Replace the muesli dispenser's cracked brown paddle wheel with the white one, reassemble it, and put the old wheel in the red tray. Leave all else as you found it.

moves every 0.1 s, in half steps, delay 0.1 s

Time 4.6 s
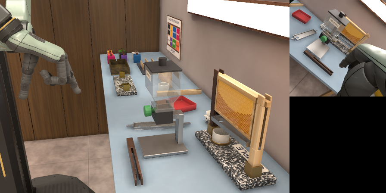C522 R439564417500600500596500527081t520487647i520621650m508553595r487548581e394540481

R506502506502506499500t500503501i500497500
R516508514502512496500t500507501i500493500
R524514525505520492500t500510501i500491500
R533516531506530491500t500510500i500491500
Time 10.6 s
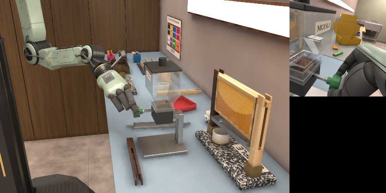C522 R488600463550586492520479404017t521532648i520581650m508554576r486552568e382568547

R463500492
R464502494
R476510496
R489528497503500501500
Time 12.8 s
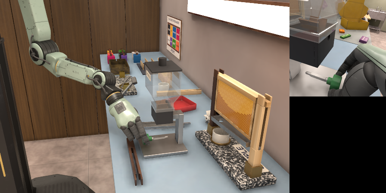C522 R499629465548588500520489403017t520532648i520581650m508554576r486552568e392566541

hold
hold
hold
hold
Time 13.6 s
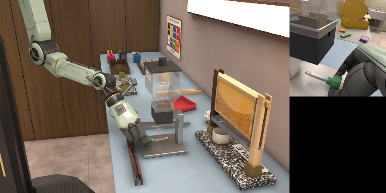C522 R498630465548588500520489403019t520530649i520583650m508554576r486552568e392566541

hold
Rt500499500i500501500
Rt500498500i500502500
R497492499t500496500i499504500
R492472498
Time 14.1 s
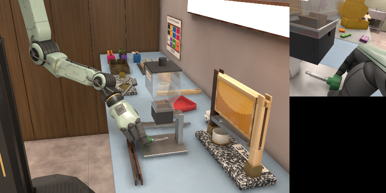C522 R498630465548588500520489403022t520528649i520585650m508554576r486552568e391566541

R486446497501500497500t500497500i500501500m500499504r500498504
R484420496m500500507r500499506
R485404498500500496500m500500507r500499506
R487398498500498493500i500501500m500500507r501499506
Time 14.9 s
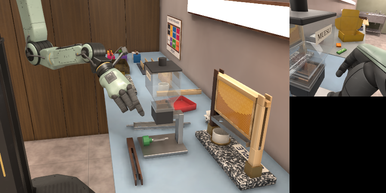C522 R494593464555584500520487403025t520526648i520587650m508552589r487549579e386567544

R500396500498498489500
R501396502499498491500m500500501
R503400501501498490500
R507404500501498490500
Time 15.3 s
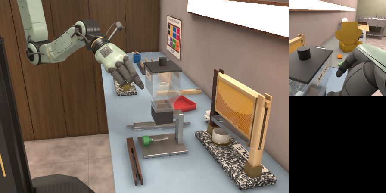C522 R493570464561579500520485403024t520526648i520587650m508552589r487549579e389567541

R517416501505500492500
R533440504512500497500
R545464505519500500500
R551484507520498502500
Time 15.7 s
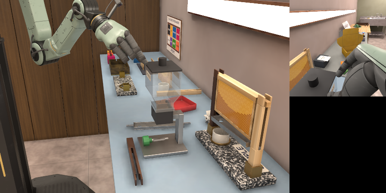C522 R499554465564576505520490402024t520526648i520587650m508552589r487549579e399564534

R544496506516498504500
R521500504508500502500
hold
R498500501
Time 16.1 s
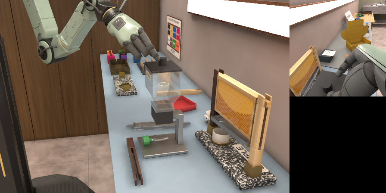C522 R506553466563577513520500402024t520526648i520587650m508552589r487549579e405562530

hold
R504502500
R511508503
R516512504
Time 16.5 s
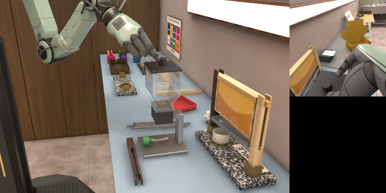C522 R506553467563577513520500402024t520526648i520587650m508552589r487549579e405562530

R519514505
R519514505t500502500i500497500
R519514505t500506500i500494500
R515510502t500509500i501491500
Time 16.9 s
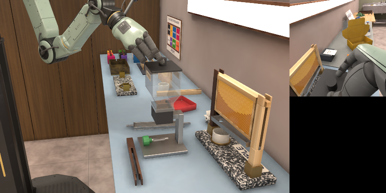C522 R511556468563577513520500402022t520527648i520585650m508552589r487549579e406562531

R508506502t500510500i501490500
Rt500510500
R498498501502500499500t500498500i500499500
Rt500503498i501494498m500500499
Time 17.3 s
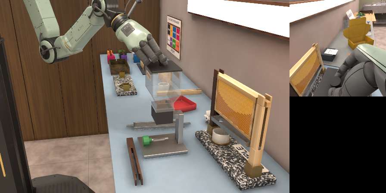C522 R512557468563576513520500402010t520536649i521578651m508552590r487549579e406562531

Rt501509497i502488496m500500496r500500497
Rt501515496i502485495
R500494500m500500496r500500496
R500482500m500500496r500500497
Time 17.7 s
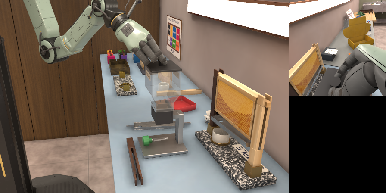C522 R512557468563576513520500402009t519535648i521575650m508552586r487549576e406562530

R499472498t502514496m500500496r500500497
R501464497m500500496r500500497
R504466488m500500496r500501497
R510478470m500500496r500501497
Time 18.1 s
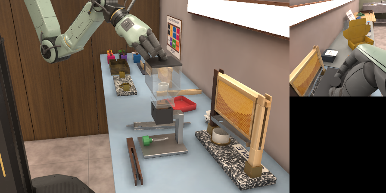C522 R513551467563576513520500402009t519536648i521575650m508552581r487549572e410560528

R515490451
R523496430m500501497r500501497
R528498415
R531498409
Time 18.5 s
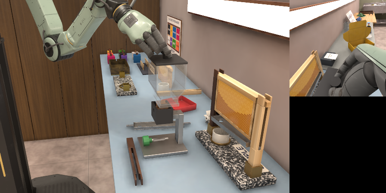C522 R517550455563576514520501402010t519536648i521575650m508553576r487550569e416556519

R528502415r499501499
R522512433
R514528454
R508550474
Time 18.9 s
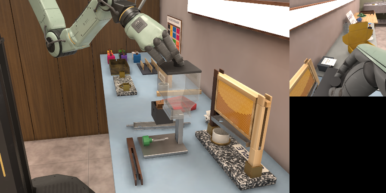C522 R523552438563576514521501402010t519536648i521575650m508553576r486552567e421550510

R504572488
R501590495
R499598498
R497600499
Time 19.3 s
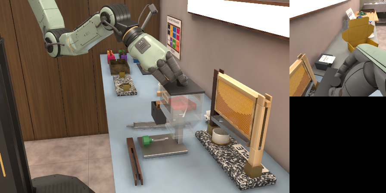C522 R524568435563576514521501402010t519536648i521575650m508553576r486552567e418553513

R500596500
R500588500
R498576501
R498552501
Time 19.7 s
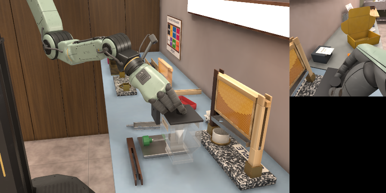C522 R524589434563576514520501402010t519536648i521575650m508553576r486552567e416554514

R499532503
R499522503
R497518502t503514496i502487496m500501500
R498508501
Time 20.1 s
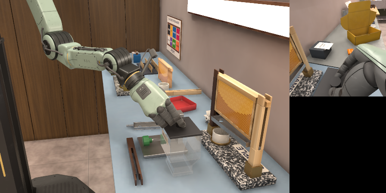C522 R524597434563576513520500402010t519536648i521575650m508553576r486552567e416554515

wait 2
Rt502512497i502489497
R500500500t501505499i501495499
Rt500499500i500501500
hold
Rt500499500
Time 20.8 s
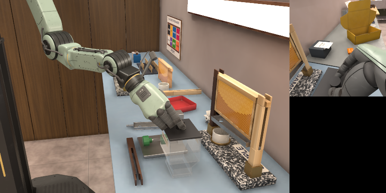C522 R524597434563576513520500402013t520534648i521577650m508554576r486552567e416554515

Ri500501500
Rt500498500i499502500
R498492501t500496500i499504500
R498472501t500497500m500500501r500500501
R498454501t500503500i501497500m499498514r501497512
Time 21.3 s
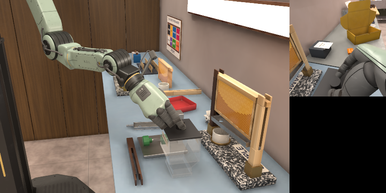C522 R524595434564576513520500402018t520530648i520581650m508554576r486552568e415554515

R498446504t500505500i501496500r501497512
R496452512504500502500i501496500
R488470526506500506500t500504500i500496500
R478488544506502510500t499500500i500499500
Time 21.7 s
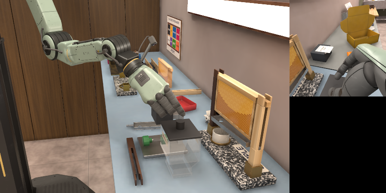C522 R523585437562577515520503402009t520536648i521576650m508552589r487549579e415555516

R465498566510502517500t500503499i500497499m500500499
R457500580512504521500t500499500i499500500m501500500
R455504584512504521500i499501500
R459504579514502519500t500503499i500496499m500500499r500500499
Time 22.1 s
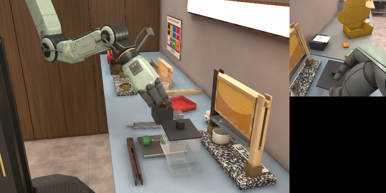C522 R513585453552584519515513402009t520536648i521575650m508552589r487549579e410559524

R469502561512502516500t501510498i502490497m500500496r500500496
R480502540507500512500t501514496i502487496
R491502520m500500496r500500496
Rt499492502i498510503m499500503r500500503
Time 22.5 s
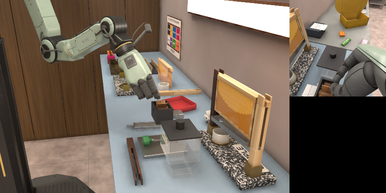C522 R508585463545586523513519403000t521548645i523564646m508552585r487549575e409561527

Rt499492503i498509503
Rt499496502i499504502m500500501r500500501
Rt500495501i500504501m500500502r500500502
Ri499504501
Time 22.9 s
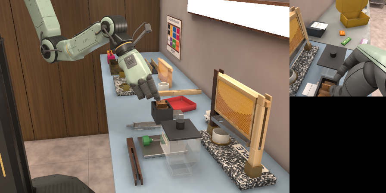C522 R508586463545586523513519403003t519540648i521572650m508552588r487548578e409561527

Rt500496501
hold
Ri500501500
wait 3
R514512503
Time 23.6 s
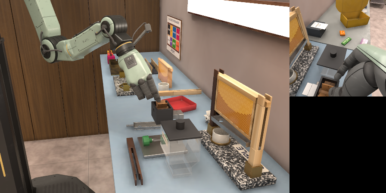C522 R508586463545586523513519403009t519536649i521576650m508552590r487548580e409561527

R525522506
R525522506
R516520504
R509518504
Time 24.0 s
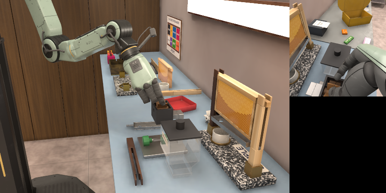C522 R513590464544586524513520403009t519536649i521576650m508552590r487548580e411560527

R503516505t500503500i500498500
R500514507t500506500i500495500
R498512508i500495500
R497508507t500505500i501494500
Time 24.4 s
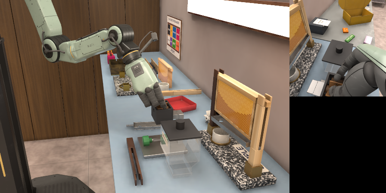C522 R513594466544586523513519403002t520541649i521572650m508552590r487548580e410560528

Rt500505500i501494500
Rt500505500i501494500
Rt500505500i501494500
Rt500505500
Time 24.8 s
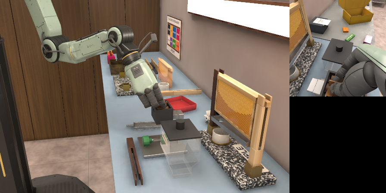C522 R513594466545586523513519403000t520546649i522566651m508552590r487548580e410561529

Rt500504498i500496498m500500499r500500499
Rt500507497i501492497m500500497r500500497
Rt501511495i502489495m500499496r500500496
R500498500m500500496r500500496
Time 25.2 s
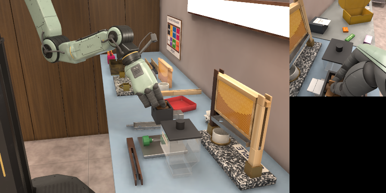C522 R513594466545586523513519403000t520547648i522564650m508552587r487549577e410561529

R500484500m500500496r500500497
R500468500t501510497m500500496r500500497
R500462500m500500496r500500497
R500460500m501500496r500501497
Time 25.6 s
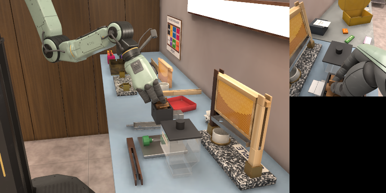C522 R513588466545586523513519403000t519547648i523564650m508552582r487549573e411560528

R501456502m501500496r500501497
R502452508
R508462525503500501500m500501497r500501497
R515476545505500501500
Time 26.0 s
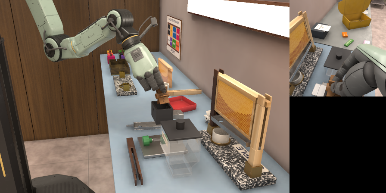C522 R514579468545586524513520403000t519547648i523564650m509552578r487550570e413559527

R522486566505500501500
R528492584505500501500m500501499r499501499
R531502593505498501500
R531512593508498502500
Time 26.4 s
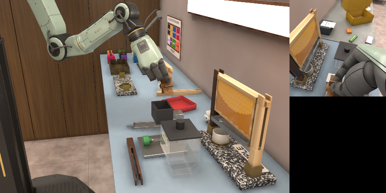C522 R519577486544586527513524404000t519548648i523564650m509554576r486551568e415559532

R530524592508498502500
R530530592508500502500
R529536590507500500500
R528538588507498500500
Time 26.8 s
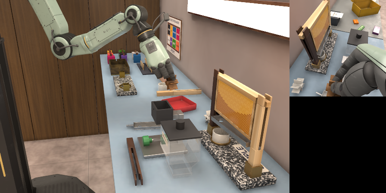C522 R526584506543585532513529405000t519548648i523564650m509554576r486551568e416560539

R529542586507498500500
R528548584508500502500
R525554580508500502500
R526558578507498500500
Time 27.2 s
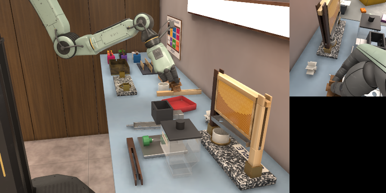C522 R532595525541583537513535407000t519548648i523564650m509554576r486551568e418560544

R524562574507498500500
R523564573507500500500
R524566570507500500500
R522566566507498500500
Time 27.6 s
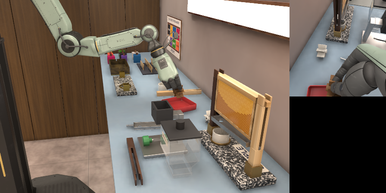C522 R537609542541582541513539409000t519548648i523564650m509554576r486551568e420559548

R517556555505498501500t502510497
R513542541504500500500
R507532524
R502526511503500501500
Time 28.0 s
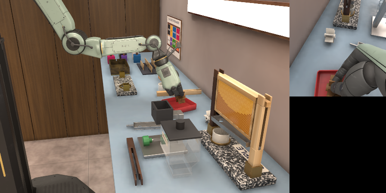C522 R540619552540580544513542410000t519548648i523564650m509554576r486551568e423557551

R500524504
R500522500500500500500
R500514500
hold
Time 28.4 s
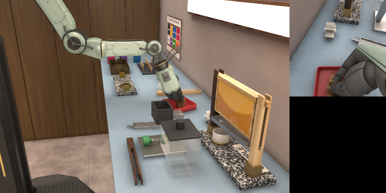C522 R540624552540580544513543411000t520548648i523564650m509554576r486551568e424557551

hold
hold
Rt501505499i500495499
R502502499t501500500i500499500
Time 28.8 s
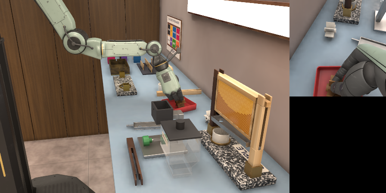C522 R540624552540580544513543411000t520547648i522565650m509554576r486551568e424557551

Rt500499500i500500499
R500500500i500500499
Rt500499500i500501500
Ri500501500
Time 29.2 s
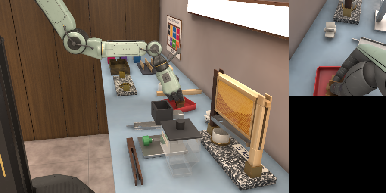C522 R540624552540580544513543411000t519546649i522566650m509554576r486551568e424557551

Rt500496500i500504500
R501492497t500498500i500502500
R502474492t500495500i499505500m500500502r500499502
R503456489t500493500i499508500m500499506r500499506
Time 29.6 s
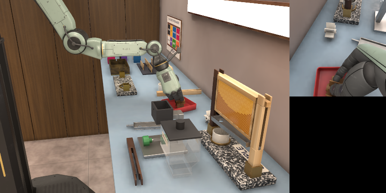C522 R541622552540580544513543411000t519542649i522569650m509554576r486551568e424557551

R503444489t500490500i498511500m500496507r501497508
R508444486497498499500t500489500i498511500m499500506r501498508
R516458472489496497500t500488500i498511500m499501505r500499506
R526476454484494496500t500490500i499509500m500501505
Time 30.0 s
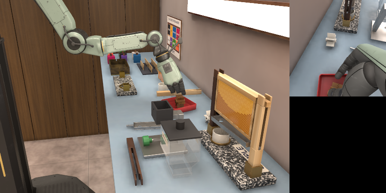C522 R543610547540581542515539409020t519529649i520583650m508553585r487548578e425556550

R537490433478490495500m500499504
R544498415473488493500m500500502
R547506411470490490500m500500502
R547516411470490490500
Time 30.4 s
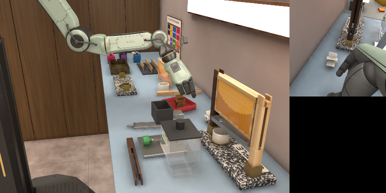C522 R553611527542587527525518405028t519523649i519589650m508552589r486548579e431553546

R544524415469488491500
R540528424471490492500
R531526439477492493500
R520518460484496493500
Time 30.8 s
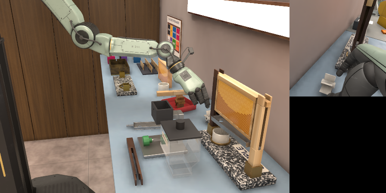C522 R561616513544588516533500405029t519523649i519589650m508552590r486548579e439548542

R507508481
hold
hold
hold
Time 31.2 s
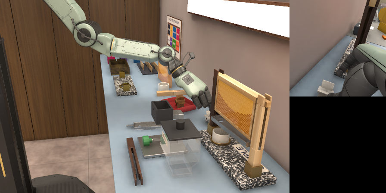C522 R562616510546588513533497406029t519523649i519589650m508552590r486548579e440547541

R515514505
R530524510
R530524510
R519522507498500501500
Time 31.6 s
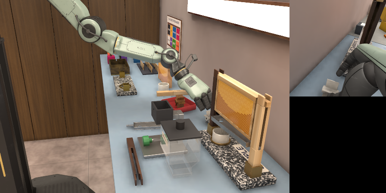C522 R567621512546588513533497406029t519523649i519589650m508552590r486548579e448540541

R508520505
R501516502t500502500i500498500
R500512500t500506500i500495500
R500506500t500509500i501492500
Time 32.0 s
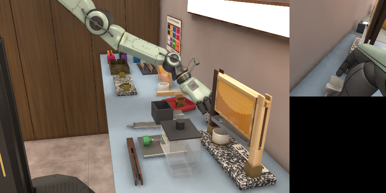C522 R568624512546588512533496406025t519525649i519587650m508552590r486548579e454534541

R500502500t500510500i501490500
Rt500502500i500497500
Rt501505499i501494499m500500497r500500498
Rt501506498i501494498m500499496r500500496
